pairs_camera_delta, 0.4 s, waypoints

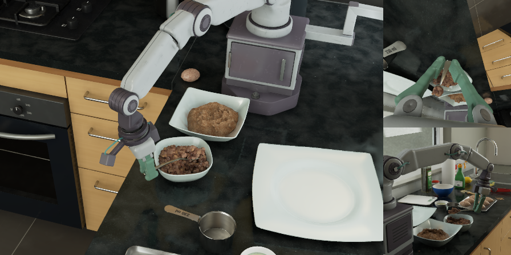R -98 97 1303, 18 68 71, -49 -56 67, 11. Camera 986, 2 -77 -64

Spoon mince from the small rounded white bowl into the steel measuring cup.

position x=+0 y=+4 z=-13 rotation rx=-0.1 ry=+10.6 rz=+9.6 grip=-11
